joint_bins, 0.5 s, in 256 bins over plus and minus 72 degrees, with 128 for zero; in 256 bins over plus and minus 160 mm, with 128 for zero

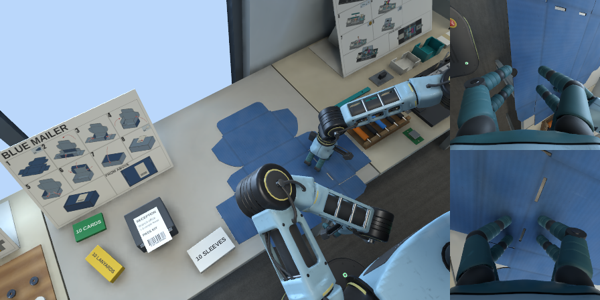R joints 104 29 -120 100 -82 66 136, 460 -110 797, 1 -1 -100, -34 94 -1, 39, tips 19 -28 131, 19 27 130, -19 27 130, -19 -29 131. L joints 110 1 -115 136 -115 80 139, 294 2 825, 50 0 -87, 87 0 50, 40, tips 19 28 131, 19 -28 131, -19 -28 131, -19 28 131. Torso joints 603. Base. Camera 133 382 1752, 48 -22 -85, -51 -86 -6

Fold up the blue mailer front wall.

128 128 128 128 128 128 128 114 128 128 128 128 129 128 128 129 128 128 129 128 122 122 116 123 114 126 134 91 128 128 128 128 128 128 128 128 128 128 128 128 128 128 128 128
